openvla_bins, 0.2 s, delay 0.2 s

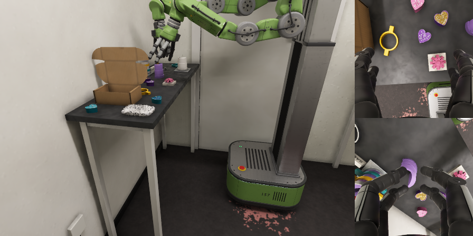R -88 -370 1201, 6 89 45, 57 34 -75, 21, tips 18 -18 147, 18 19 147, -18 18 147, -18 -18 146. L -80 -293 1001, -39 80 44, 37 -30 88, 126, tips 18 74 147, 18 -74 147, -18 -74 147, -18 74 147. Base. Camera 1115, -3 -90 -43

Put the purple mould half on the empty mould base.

128 145 136 128 128 128 43 128 128 128 128 128 128 128 128 128 128 128 128 128 128 128 128 128 128 255 128 128 128 128 128 128 128 128 128 128 128 128 128 128 128
